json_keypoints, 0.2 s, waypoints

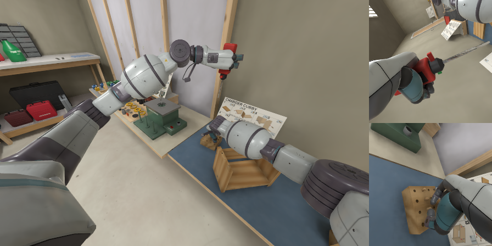R 858 225 825, 17 -20 -96, 76 65 0, 5, tips 24 40 133, 26 77 135, 8 55 93. L 817 175 1348, 93 -35 -10, 34 94 -11, 0, tips 13 -56 140, 27 -38 131, 8 -44 97. Base. Head 33 36. Camera 193 47 1451, 68 44 -59, 54 -84 0
{"right": {"points": [837.1, 248.6, 940.3, 848.3, 216.5, 824.5, 867.5, 232.8, 824.6], "thumb": [24.3, 40.0, 133.2], "index": [26.3, 76.7, 135.4], "middle": [8.1, 54.6, 92.7]}, "left": {"points": [705.3, 217.1, 1360.9, 820.5, 184.7, 1347.4, 813.8, 166.0, 1349.6], "thumb": [13.1, -56.3, 140.5], "index": [27.4, -38.1, 130.9], "middle": [8.0, -43.8, 97.3]}, "base": [0.0, 0.0, 0.000], "head": [0.571, 0.633]}

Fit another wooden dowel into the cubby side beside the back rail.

{"right": {"points": [836.6, 249.0, 937.4, 847.9, 216.9, 821.6, 867.3, 233.3, 821.7], "thumb": [24.3, 39.8, 133.2], "index": [26.0, 76.8, 135.3], "middle": [8.0, 54.7, 92.7]}, "left": {"points": [704.7, 216.9, 1362.3, 819.8, 184.6, 1348.0, 813.1, 165.9, 1350.2], "thumb": [17.4, -74.9, 132.8], "index": [26.8, -34.6, 127.8], "middle": [8.5, -38.5, 92.6]}, "base": [-0.2, 0.0, 0.000], "head": [0.569, 0.633]}
